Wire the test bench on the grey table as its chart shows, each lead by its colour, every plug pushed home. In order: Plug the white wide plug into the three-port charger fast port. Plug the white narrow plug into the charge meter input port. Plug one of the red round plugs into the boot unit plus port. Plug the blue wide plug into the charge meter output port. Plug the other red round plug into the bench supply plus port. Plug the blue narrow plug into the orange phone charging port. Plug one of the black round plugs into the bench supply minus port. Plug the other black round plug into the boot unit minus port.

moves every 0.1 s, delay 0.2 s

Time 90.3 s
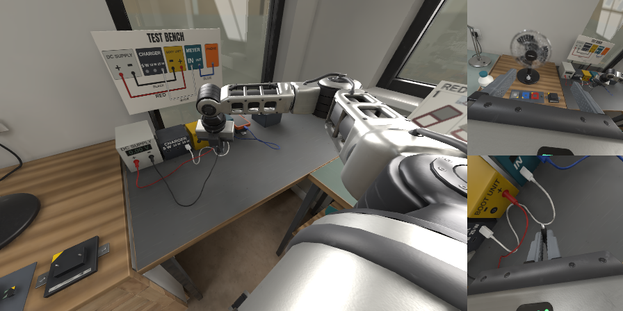C541 R481590362498596529600500508010e554535338 L401497206462529588592498540110e424547129 E461541

R472506516500472500500
R478509516500477500500
R485510514500485501500
R491509512501493501500
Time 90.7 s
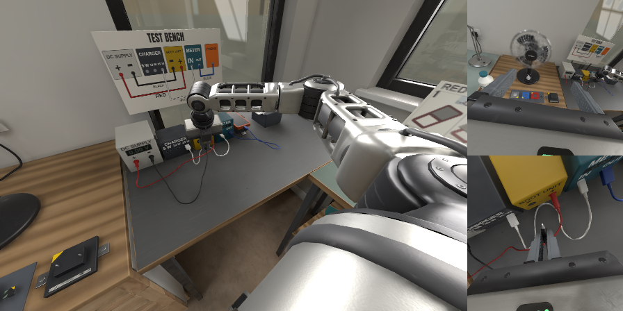C541 R470592367488596526590500543010e547537339 L401497206462529588592498540110e424547129 E461541

R496506507
hold
R500500501
hold
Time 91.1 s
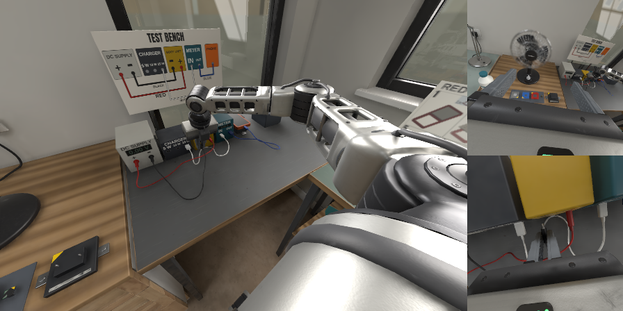C541 R467596371484595525586500552010e545538339 L401497206462529588592498540110e424547129 E461541

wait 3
R500500501
R500500502499500499500
R501500504
R501499506
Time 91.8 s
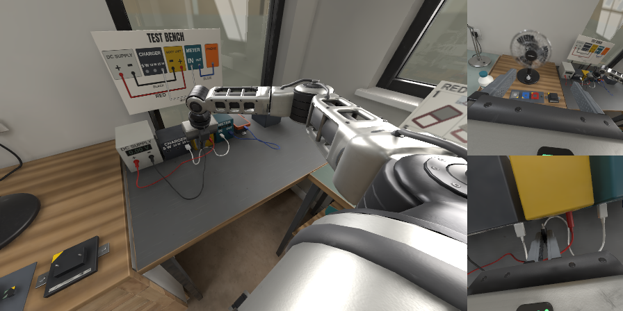C541 R467596372485596525586500552010e544538339 L401497206462529588592498540110e424547129 E461541

R501499506
R499500505
R497500506e496497500
R496500507e495495500
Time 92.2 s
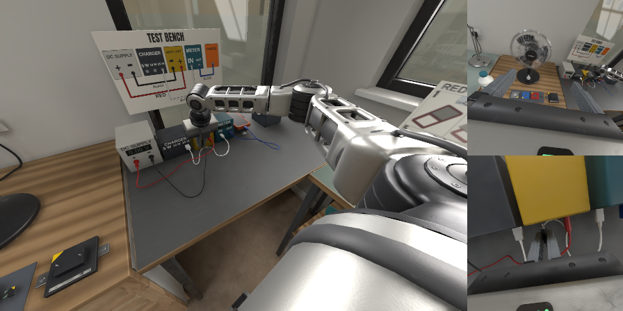C541 R467595374485596524586500552010e544538339 L401497206462529588592498540110e424547129 E461541

R495500509e494497500
R494500510e493500500
R495500509e495501500
R495500509
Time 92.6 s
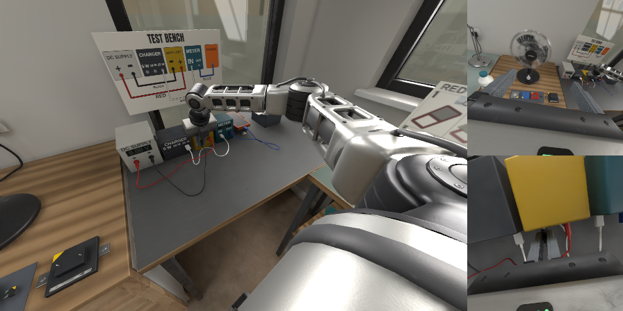C541 R466596376486596523586500552010e541537340 L401497206462529588592498540110e424548129 E461541

R497500505
R498500504
R499500502
R500500500
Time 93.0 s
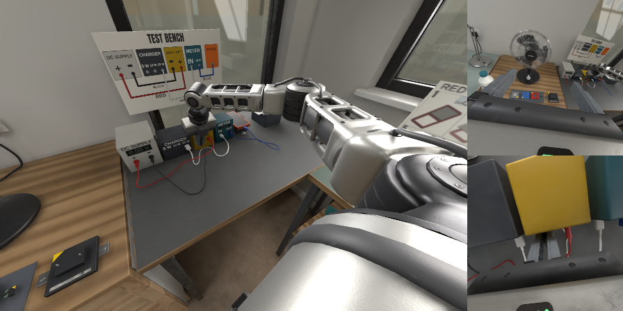C541 R465596377486596523586500552010e540537340 L401497206462529588592498540110e424547129 E461541

R500500499
hold
hold
R500500499500500500512
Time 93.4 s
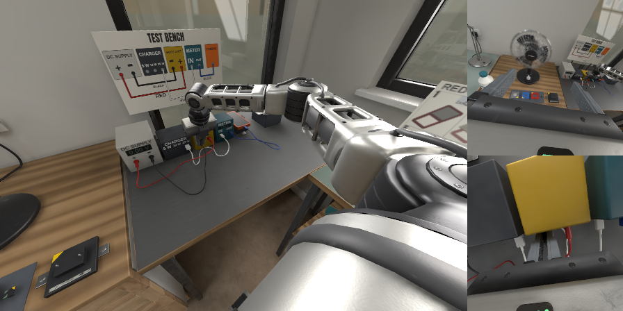C541 R466596377485596525586500551010e542537339 L401497206462529588592498540110e424547129 E461541

hold
hold
hold
R501497500
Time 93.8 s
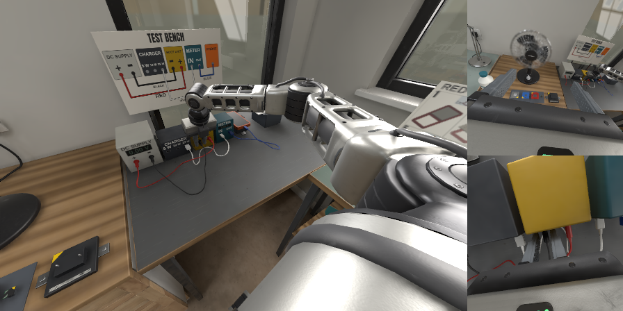C541 R466596376485596525586500551022e542537339 L401497206462529588592498540110e424547129 E461541

R502492498
R503483495
R506473490
R510469483500500500538
R515473475
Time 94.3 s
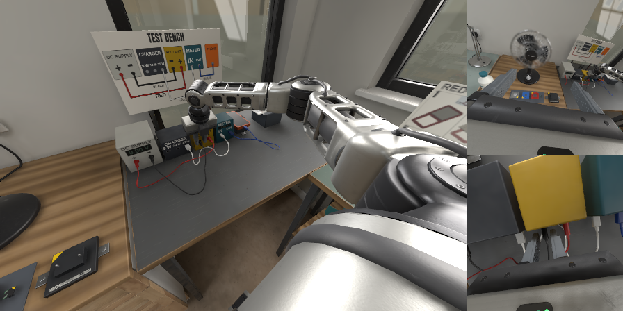C541 R467591375485596525586500551022e544535339 L401497206462529588592498540110e424547129 E461541

R518478470
R520479468
R521479467e522491496
R520480467e522488495
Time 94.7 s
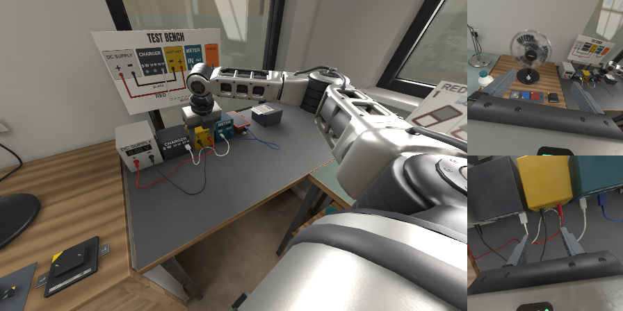C541 R473579364485596525586500551060e554531338 L401497206463529588592498540110e424547129 E461541

R516483472e516492496
R511489481
R506495491
R502499497
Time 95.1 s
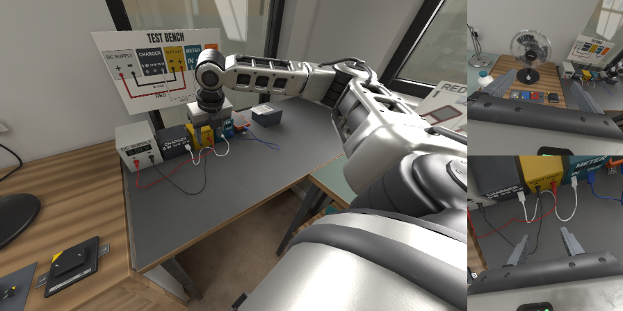C541 R481571351485596525586500551060e561528337 L401497206462529588592498540110e424548129 E461541

R500500499
hold
hold
hold
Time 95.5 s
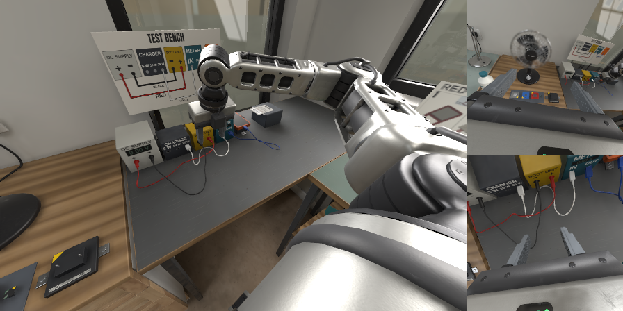C541 R482571350485596525586500551060e561528337 L401497206462529588592498540110e425548129 E461541

hold
hold
hold
hold
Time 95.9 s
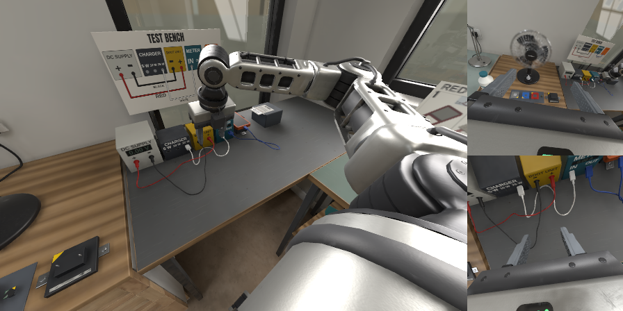C541 R482571350485596525586500551060e561528337 L401497206462529588592498540110e425548129 E461541

hold
hold
hold
hold
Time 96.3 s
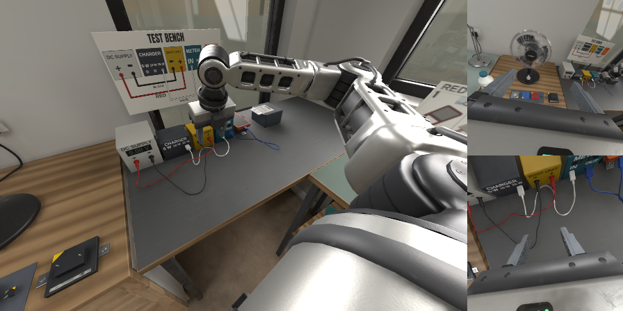C541 R482571350485596525586500551060e561528337 L401497206462529588592498540110e425548129 E461541

done
